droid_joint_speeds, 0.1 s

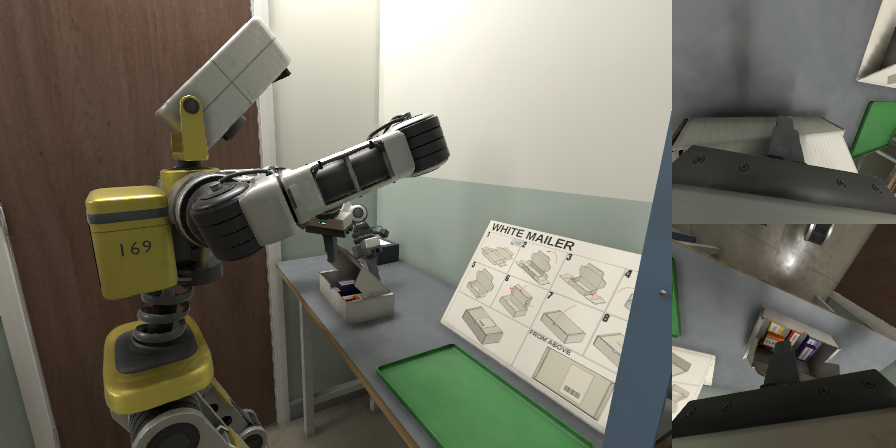R joints 111 21 -104 120 -87 70 71, 355 -7 184, 19 11 -98, -45 89 1, 0. L joints 91 20 -116 65 127 -51 16, 547 43 61, 1 -45 -89, -25 -87 44, 0. Torso joints 404. Base. Camera -81 -677 455, 54 81 -23, 83 -56 -1

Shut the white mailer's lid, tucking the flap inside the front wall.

[-0.27, -0.09, 0.35, -0.39, 0.27, -0.03, -2.20, 1.00, 0.01, 0.01, 0.00, 0.02, 0.00, 0.01, 0.01, 1.00, 0.000, 0.000, 0.000, 0.00]
